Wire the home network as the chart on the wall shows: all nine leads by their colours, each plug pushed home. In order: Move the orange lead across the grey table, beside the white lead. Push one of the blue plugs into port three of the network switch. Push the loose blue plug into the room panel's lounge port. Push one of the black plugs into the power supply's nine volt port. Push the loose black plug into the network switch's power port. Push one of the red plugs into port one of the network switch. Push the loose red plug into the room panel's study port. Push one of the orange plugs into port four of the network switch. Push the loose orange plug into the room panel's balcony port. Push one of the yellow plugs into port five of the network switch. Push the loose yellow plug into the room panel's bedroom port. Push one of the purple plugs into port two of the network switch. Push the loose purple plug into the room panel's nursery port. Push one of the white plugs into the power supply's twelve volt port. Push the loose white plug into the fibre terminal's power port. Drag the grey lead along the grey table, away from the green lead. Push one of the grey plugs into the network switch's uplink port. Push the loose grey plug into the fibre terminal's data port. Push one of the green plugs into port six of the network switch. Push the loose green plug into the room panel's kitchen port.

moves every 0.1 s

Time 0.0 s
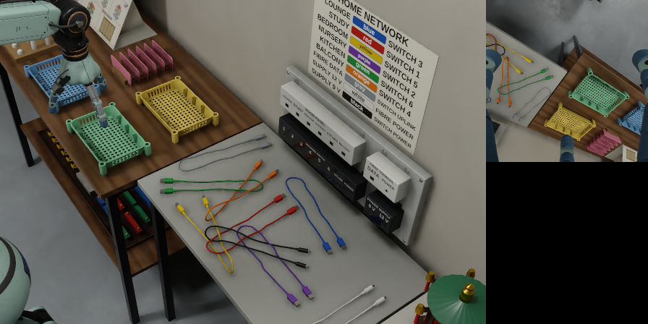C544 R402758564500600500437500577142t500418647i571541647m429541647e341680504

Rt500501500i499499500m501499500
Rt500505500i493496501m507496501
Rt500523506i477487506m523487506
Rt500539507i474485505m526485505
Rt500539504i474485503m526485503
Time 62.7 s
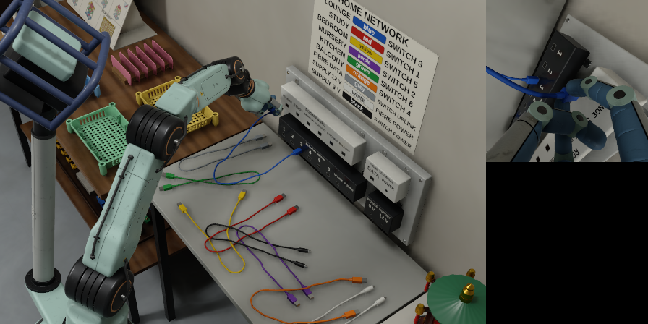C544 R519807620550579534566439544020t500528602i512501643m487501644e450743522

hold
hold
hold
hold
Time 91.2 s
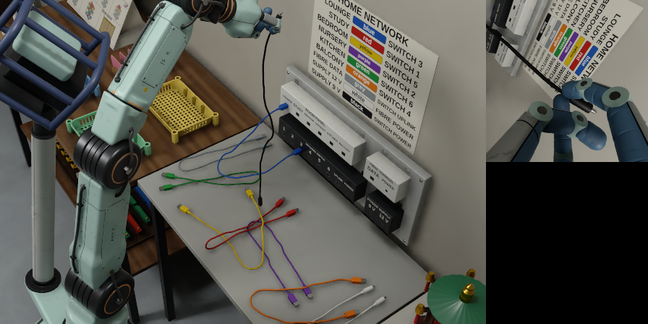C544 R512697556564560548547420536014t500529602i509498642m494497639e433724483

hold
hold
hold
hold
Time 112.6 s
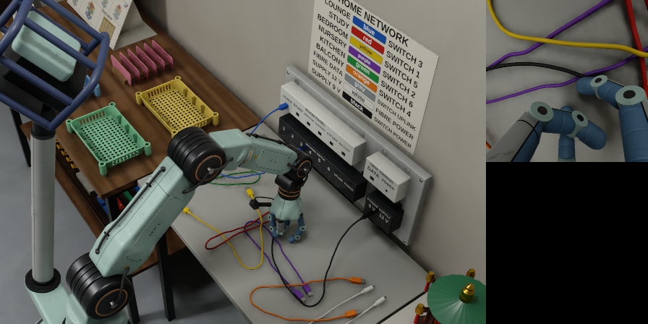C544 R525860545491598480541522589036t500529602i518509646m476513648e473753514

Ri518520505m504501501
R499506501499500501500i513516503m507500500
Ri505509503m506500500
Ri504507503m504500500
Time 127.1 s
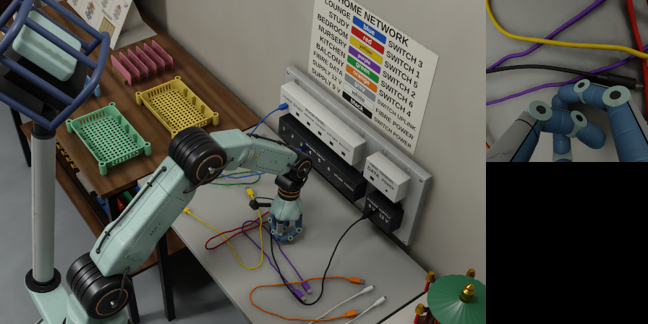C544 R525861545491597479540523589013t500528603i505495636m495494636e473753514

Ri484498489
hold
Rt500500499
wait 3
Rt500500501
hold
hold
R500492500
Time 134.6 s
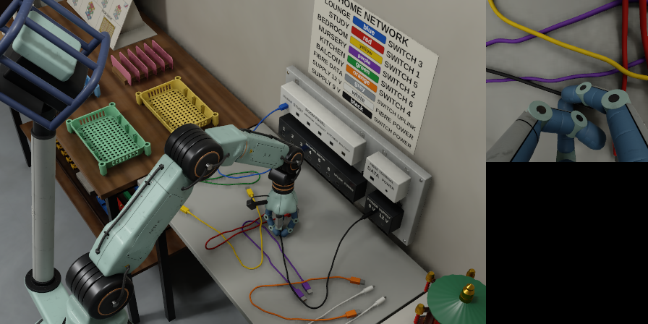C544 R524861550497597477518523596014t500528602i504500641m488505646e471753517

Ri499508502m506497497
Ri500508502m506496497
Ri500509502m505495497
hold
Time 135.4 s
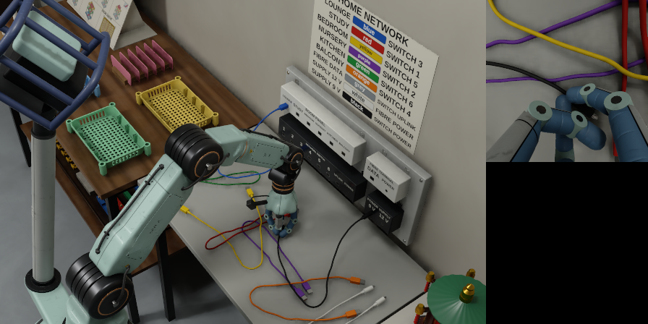C544 R524861550497597477518523596014t500528602i505505643m491500645e471753517

Ri485489486m516496488
Rm515497489
Ri485493487m512501492
Ri486496490m512504495
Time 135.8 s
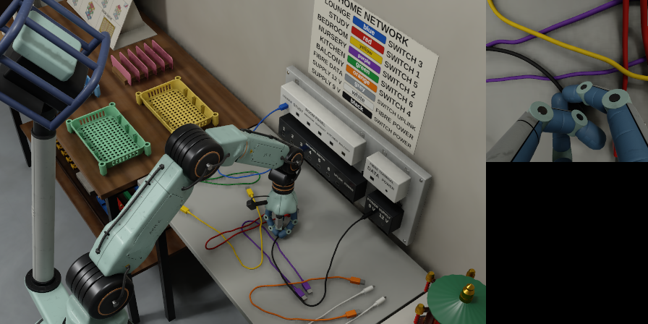C544 R524861550497597477518523596012t500528602i505500641m493495641e471753517

hold
Rm512505495
hold
hold
hold
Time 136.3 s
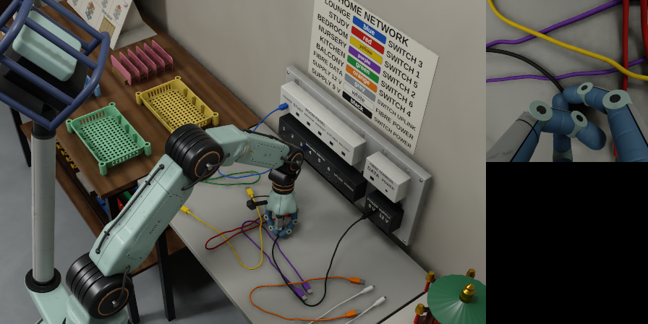C544 R524861550497597477518523596012t500528602i504501641m492496642e471753517

Ri514508503m487507502
Ri513507501m489506499
Ri512505500m489505499
Ri514507503m489508502
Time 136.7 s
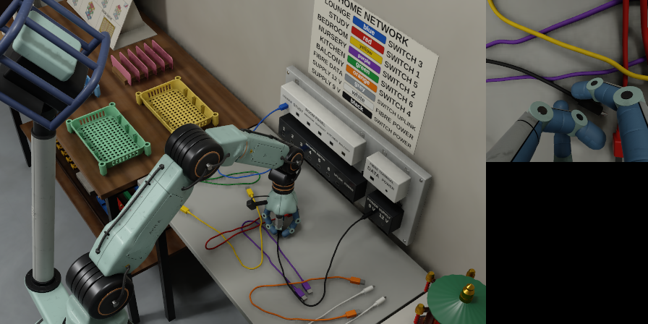C544 R524861550497597477518523596025t500528602i514507642m483501641e471753517

Ri506504504m496508504
Ri502503505m499507505
Rm503504503
Ri496501504
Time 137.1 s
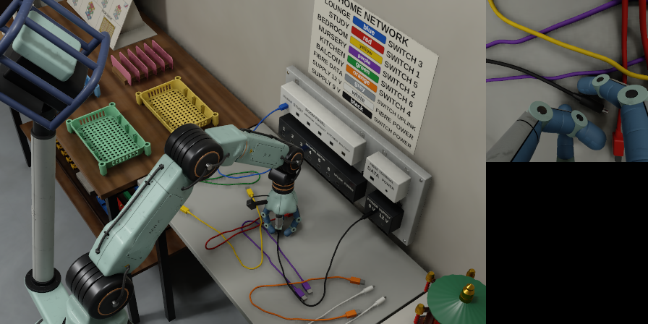C544 R524861550497597477518523596033t500528602i520510646m479509646e471753517

Ri495501504
Ri495502503
R501504499500500500500i496503502
Ri499505500
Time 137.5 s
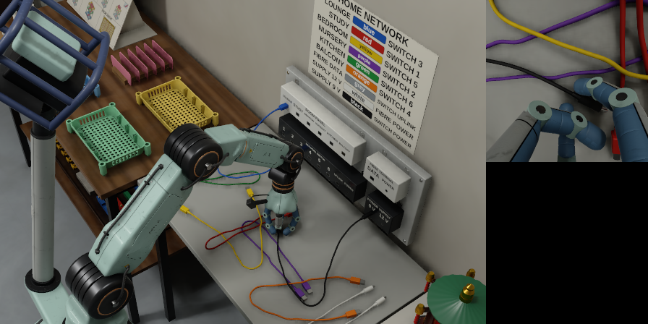C544 R523860550497597478518523596029t500528602i515508648m481510646e471753517

Ri503507498
R501503498i508510498
R501502498500500501500i509509498
R500501499i511507498m499500501
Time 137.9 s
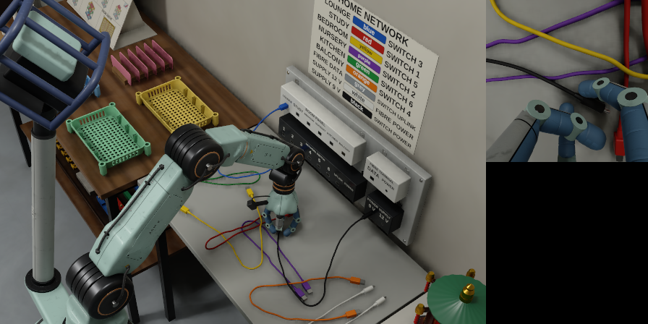C544 R524860550496597478518522596031t500528602i517513645m482510646e471753516

Ri510502500
Ri505496502m498499502
Ri497494503m498499503
Ri490492502
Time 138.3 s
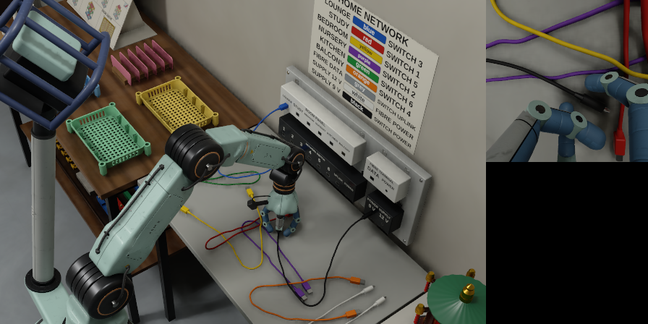C544 R524860550496597478517522596036t500528602i526514646m482509647e471753516

R499501502499497500500i489494502m497500502
R499502504499494500500i489495502m496501501
R499502505499493500500i495498500m496502499
R499501504499493500500i498502499m498506498
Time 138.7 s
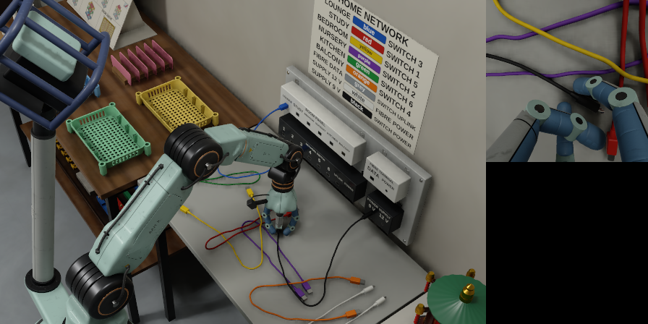C544 R524860551497597477511523597028t500528602i515507648m480508648e471753517

Ri503506497m500507496
Ri507508498m502506497
Ri504503499m502501499
Ri502500501m501497502
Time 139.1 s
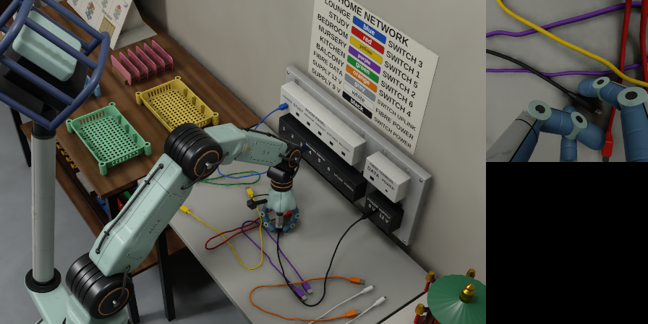C544 R523860552498597476507524597034t500528602i519513645m481514644e471753518

Ri500498501
R500501501501500500500i499497502m501497502
R500502501i499497502
Ri499497502m502499501
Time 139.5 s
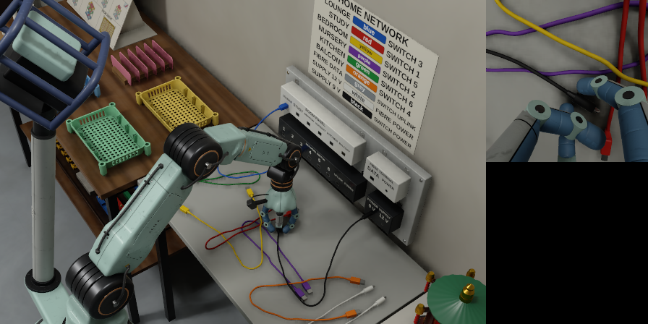C544 R523860552498597477507523597031t500528602i518510647m481510646e471753518

R500503499
R500503499i501500501
R500503499500500500500i502502500
Ri504505500m500501501
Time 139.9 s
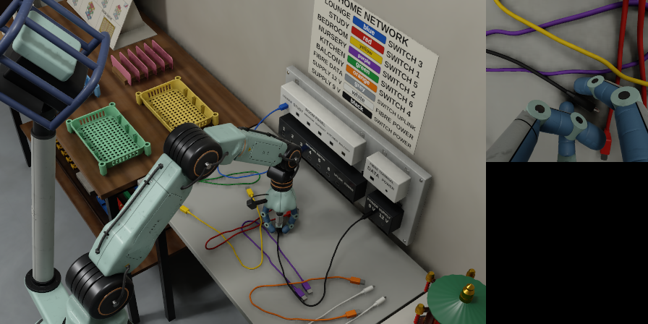C544 R523860552498597478508522597028t500528602i517508647m483509647e471753517

Ri493499500m509496500
Ri480490491m518490493
hold
Ri487494493m510496496
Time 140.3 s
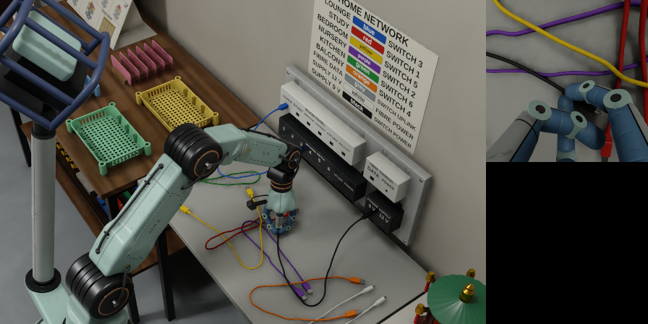C544 R523861552498597478507522597013t500528602i507501643m492502644e471753518

Ri495500498m506500498
Ri497502499m508500498
Ri497501499m509499497
hold
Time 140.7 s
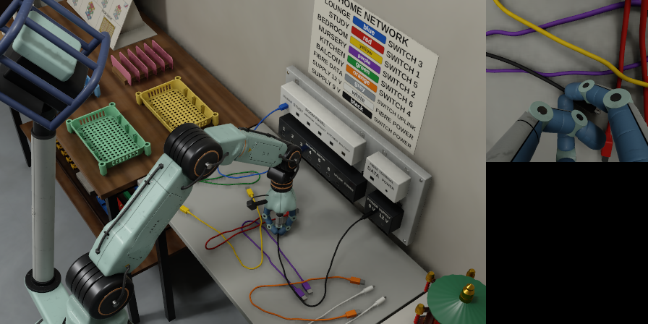C544 R523861552498597478508522597013t500528602i508502643m493502645e471753518

hold
hold
Ri483493487m513494490
Ri482493486m514494489
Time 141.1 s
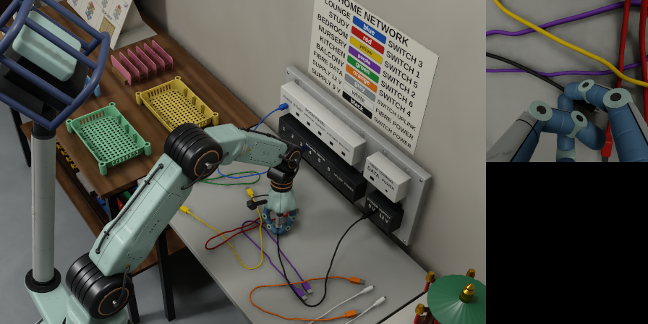C544 R523861552498597478507522597012t500528602i508500643m494500644e471753518

hold
Ri483497489m513499492
Rm511501495
hold
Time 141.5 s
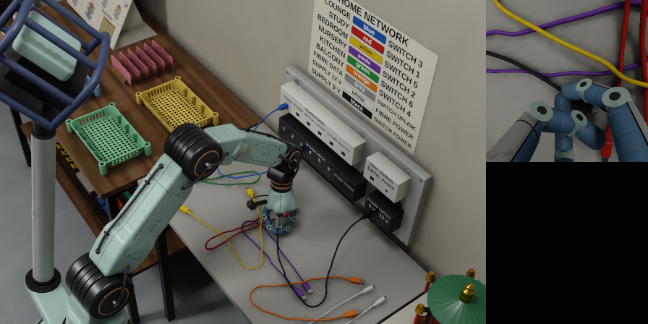C544 R523861552498597478507523597012t500528602i508498641m494498642e471753518

hold
hold
hold
R498488497502502500500
R496475493504504500500
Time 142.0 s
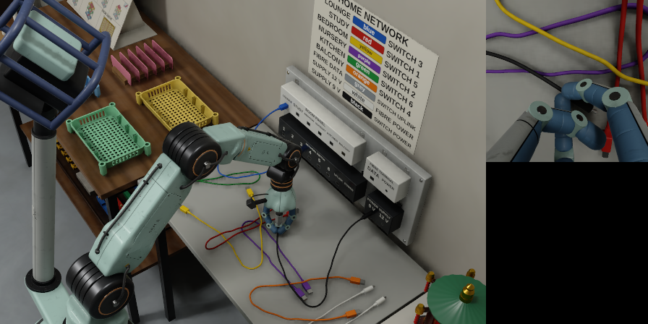C544 R523858551498598480509521597012t500528602i508498642m494498642e470752517

R494463488506506499500
R493456486507508499500
R492451485507510499500
R491450484508510499500
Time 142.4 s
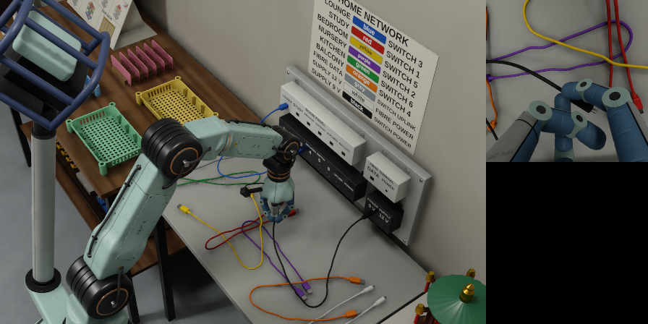C544 R520838545498600491522510597012t500528602i507498642m494498642e461739506

R491450483508510498500
R492449482508511498500
R492450483508511498500
R492450483508511497500
